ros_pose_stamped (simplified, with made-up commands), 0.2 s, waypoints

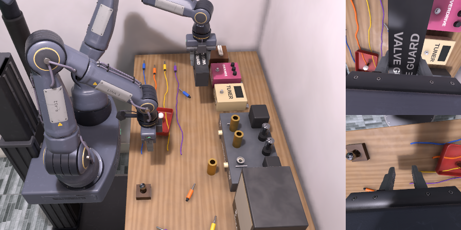R 307 -81 108, 0 1 -100, -1 100 1, 36. L 504 254 192, 0 0 -100, 100 1 0, 49. Base. Camera 375 -789 1050, 1 66 -75, 100 -3 -1
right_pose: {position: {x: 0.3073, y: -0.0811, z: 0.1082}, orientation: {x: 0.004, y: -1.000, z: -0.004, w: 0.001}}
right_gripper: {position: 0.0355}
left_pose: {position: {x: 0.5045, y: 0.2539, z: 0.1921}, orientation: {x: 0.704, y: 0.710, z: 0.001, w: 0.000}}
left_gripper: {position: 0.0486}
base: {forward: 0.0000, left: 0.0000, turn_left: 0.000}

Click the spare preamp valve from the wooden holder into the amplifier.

right_pose: {position: {x: 0.2963, y: -0.1367, z: 0.1078}, orientation: {x: 0.008, y: -1.000, z: 0.002, w: -0.002}}
left_pose: {position: {x: 0.5043, y: 0.2536, z: 0.1928}, orientation: {x: 0.709, y: 0.705, z: 0.000, w: -0.001}}
left_gripper: {position: 0.0380}
base: {forward: -0.0001, left: 0.0002, turn_left: 0.000}
